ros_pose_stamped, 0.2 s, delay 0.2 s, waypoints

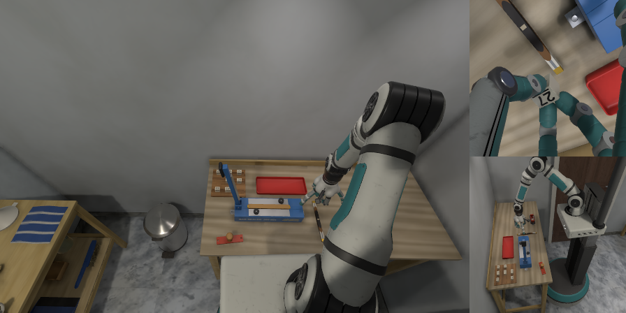R 475 -215 128, 0 -6 -100, 100 -4 0, 15, tips 0 -16 146, 89 -29 145, 9 13 146, -9 13 145, -91 -30 144. Base. Camera 19 184 1004, 62 -1 -78, -2 -100 0
pose: {position: {x: 0.4750, y: -0.2145, z: 0.1280}, orientation: {x: 0.721, y: 0.692, z: -0.022, w: 0.022}}
gripper: {position: 0.0151}
thumb: {thumb_x: 0.0000, thumb_y: -0.0158, thumb_z: 0.1461}
index: {index_x: 0.0890, index_y: -0.0288, index_z: 0.1454}
middle: {middle_x: 0.0087, middle_y: 0.0127, middle_z: 0.1461}
ring: {ring_x: -0.0089, ring_y: 0.0127, ring_z: 0.1455}
little: {little_x: -0.0912, little_y: -0.0295, little_z: 0.1444}
base: {forward: 0.0000, left: 0.0000, turn_left: 0.000}

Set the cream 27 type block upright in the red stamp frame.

pose: {position: {x: 0.4488, y: -0.2612, z: 0.1262}, orientation: {x: 0.721, y: 0.692, z: -0.025, w: 0.023}}
gripper: {position: 0.0007}
thumb: {thumb_x: 0.0000, thumb_y: -0.0020, thumb_z: 0.1376}
index: {index_x: 0.0887, index_y: -0.0288, index_z: 0.1455}
middle: {middle_x: 0.0055, middle_y: 0.0008, middle_z: 0.1400}
ring: {ring_x: -0.0057, ring_y: 0.0019, ring_z: 0.1396}
little: {little_x: -0.0899, little_y: -0.0293, little_z: 0.1445}
base: {forward: -0.0003, left: 0.0002, turn_left: 0.000}
